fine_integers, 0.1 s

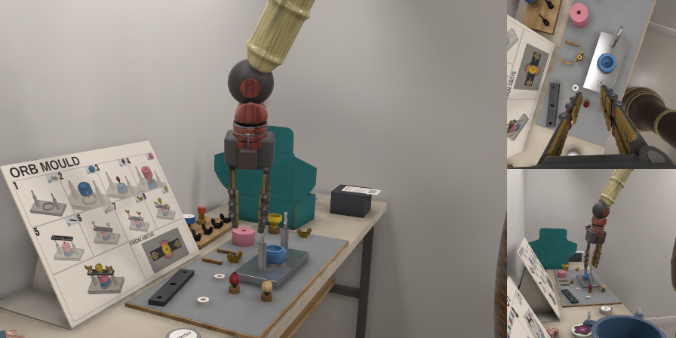R 616 245 971, 18 -15 -97, -63 -77 0, 39. Camera -197 811 1259, 80 -57 -19, -57 -82 4
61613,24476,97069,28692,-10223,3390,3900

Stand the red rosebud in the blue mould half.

60272,27948,94268,29359,-10321,1271,3450
